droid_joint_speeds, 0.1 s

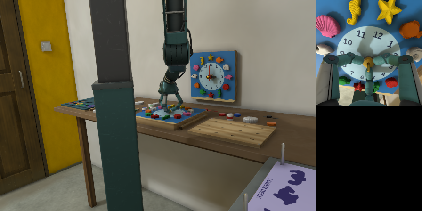R joints -78 4 82 31 -57 128, 108 369 36, 0 0 -100, 50 -87 0, 27, tips 0 -23 136, 18 10 136, -18 11 136. Torso joints 827. Base. Camera -71 -733 325, 11 97 -22, 99 -13 -6

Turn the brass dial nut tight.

[0.07, 0.08, -0.10, 0.24, -0.24, -0.52, 0.80, 0.000, 0.000, 0.000, 0.000, 0.000, 0.000, 0.000, 0.000, 0.000, 0.000, 0.000, 0.000, 0.00]
